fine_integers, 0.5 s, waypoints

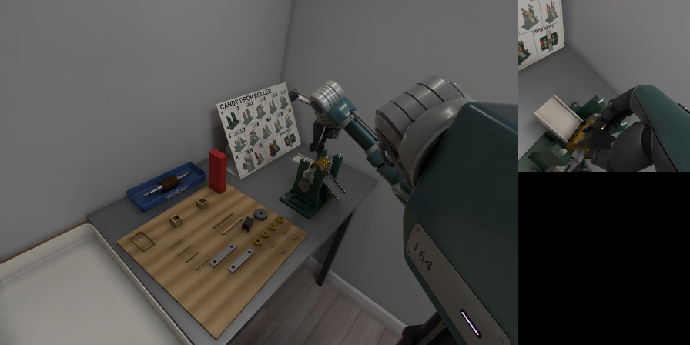R -8 -613 234, 1 0 -100, -63 -78 -1, 18, tips 15 28 124, 24 61 126, 6 61 125, -10 42 56, -22 41 51. Base. Camera 351 146 703, -18 -78 -60, -98 14 11
-781,-61342,23445,-29574,10462,-158,1777,1500,2849,12402,2380,6103,12568,622,6149,12535,-1029,4198,5630,-2169,4143,5136,0,0,0

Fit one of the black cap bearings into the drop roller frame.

-8951,-66044,21456,-28546,13205,-151,280,1682,4726,11835,2222,5123,12258,622,5293,12222,-1049,4218,5589,-2100,4062,5220,-1,-3,3
